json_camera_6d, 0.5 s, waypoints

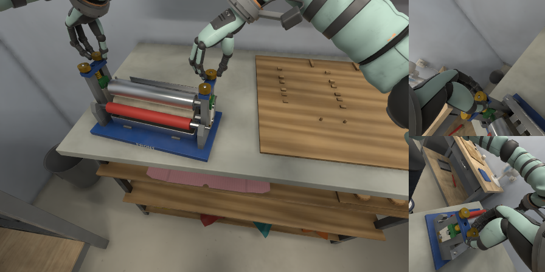R 14 -133 393, -4 59 81, -97 17 -18, 20, tips 13 22 105, 18 55 106, 3 55 106. L -255 -195 443, -1 62 79, 96 22 -16, 20, tips 13 -23 105, 18 -55 106, 3 -55 106. Base. Head 0 34. Camera 401, 0 -62 -78
{"right": {"position": [0.014, -0.133, 0.393], "rotation": [0.245, 0.790, -0.562, -0.969, 0.173, -0.179], "gripper": 0.020, "thumb": [0.013, 0.022, 0.105], "index": [0.018, 0.055, 0.106], "middle": [0.003, 0.055, 0.106]}, "left": {"position": [-0.255, -0.195, 0.443], "rotation": [0.274, -0.756, 0.595, 0.962, 0.219, -0.164], "gripper": 0.020, "thumb": [0.013, -0.023, 0.105], "index": [0.018, -0.055, 0.106], "middle": [0.003, -0.055, 0.106]}, "base": [0.000, 0.000, 0.000], "head": [0.000, 0.601]}

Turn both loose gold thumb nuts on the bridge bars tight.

{"right": {"position": [0.013, -0.133, 0.393], "rotation": [-0.399, 0.748, -0.530, -0.917, -0.329, 0.227], "gripper": 0.003, "thumb": [0.014, 0.036, 0.100], "index": [0.018, 0.046, 0.103], "middle": [0.003, 0.050, 0.104]}, "left": {"position": [-0.252, -0.194, 0.443], "rotation": [0.805, -0.468, 0.364, 0.593, 0.631, -0.500], "gripper": 0.002, "thumb": [0.013, -0.035, 0.101], "index": [0.017, -0.047, 0.102], "middle": [0.004, -0.051, 0.104]}, "base": [0.000, 0.000, 0.000], "head": [0.001, 0.601]}
